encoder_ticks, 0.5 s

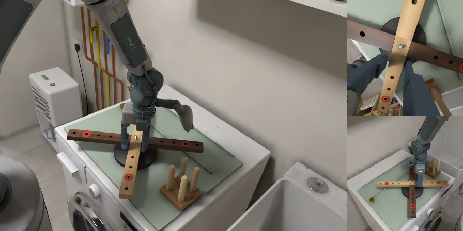R joints 14 32 121 0 27 129, 473 -113 90, 0 0 -100, 60 -80 0, 43. Torso joints 255. Camera -27 -540 716, 67 43 -60, 60 -79 10
2211,2409,3426,2052,2354,3514,43,255

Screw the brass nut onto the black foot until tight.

2120,2378,3366,2050,2447,3249,43,255
